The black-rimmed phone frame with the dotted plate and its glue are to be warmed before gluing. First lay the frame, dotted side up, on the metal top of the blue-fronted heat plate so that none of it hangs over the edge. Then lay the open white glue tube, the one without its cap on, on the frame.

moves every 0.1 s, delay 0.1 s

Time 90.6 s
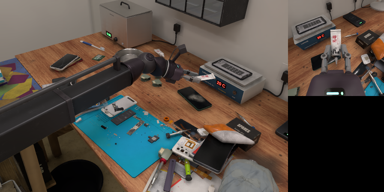C536 R552629462593534510511500401025e487612437

R549498544500495499500
R549498544501494499500
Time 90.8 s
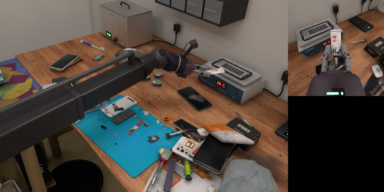C536 R563629471593534513514499401025e497612445

R549498544501494499500
R548499543500495499500
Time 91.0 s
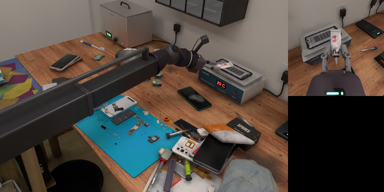C536 R574628481593533518519500402025e508612453

R541502538500496501500
R532506530499496504500
